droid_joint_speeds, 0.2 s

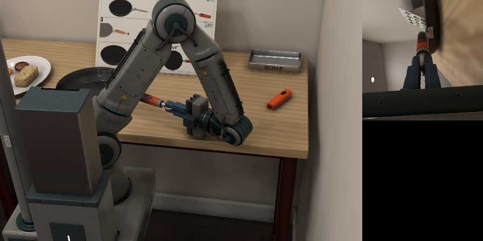R joints 62 30 -14 130 46 108 100, 265 -165 923, 47 88 -1, -1 -1 -100, 6. Torso joints 380. Base. Camera -997 -391 1723, 82 13 -55, 13 -99 -3

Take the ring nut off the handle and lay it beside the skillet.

[0.02, 0.00, 0.01, -0.01, -0.01, -0.01, -0.07, 1.00, 0.000, 0.000, 0.000, 0.00]
